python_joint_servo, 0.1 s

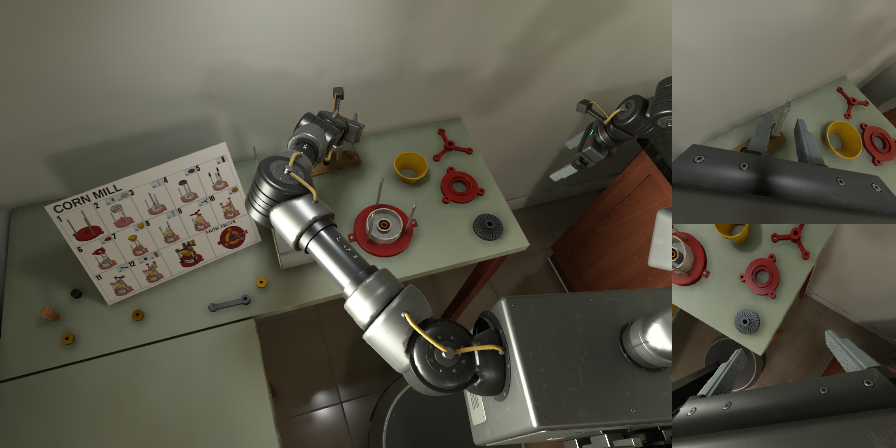R joints 117 33 -125 103 -46 13 -73, 584 -200 233, 20 28 -94, 81 -58 0, 110. L joints 97 42 -122 75 -15 4 -78, 766 321 188, 67 -37 -64, -48 -87 -1, 31. Torso joints 755. Base. Camera -82 440 1128, 49 -5 -87, -7 -100 2
right.servo_j([2.048, 0.575, -2.183, 1.792, -0.806, 0.225, -1.266])
right.gripper.move(0.110)
left.servo_j([1.696, 0.739, -2.131, 1.305, -0.260, 0.070, -1.363])
left.gripper.move(0.031)
torso.move(0.755)
base.move(0.000, 0.000, 0.000)

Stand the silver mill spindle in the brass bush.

right.servo_j([2.047, 0.575, -2.183, 1.790, -0.805, 0.226, -1.267])
left.servo_j([1.670, 0.714, -2.127, 1.262, -0.248, 0.081, -1.364])
